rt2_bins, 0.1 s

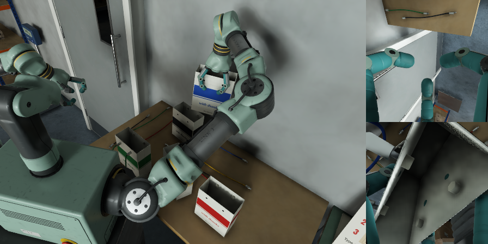R 539 -332 1298, 7 4 -100, -99 13 -7, 64, tips 0 -49 147, 26 22 145, -29 21 145. L 439 201 1218, 45 -25 -86, -89 -6 -45, 39, tips 0 28 132, 24 -13 132, -24 -14 132. Base. Camera -229 -338 1801, 73 11 -68, 20 -98 6

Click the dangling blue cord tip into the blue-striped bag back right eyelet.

0 127 118 107 127 131 115 168 128 128 128 128 128 128 128 128 128 128 128 128 128 128 128 185 128 128 128 128 128 128 128 128 128 128 128 128
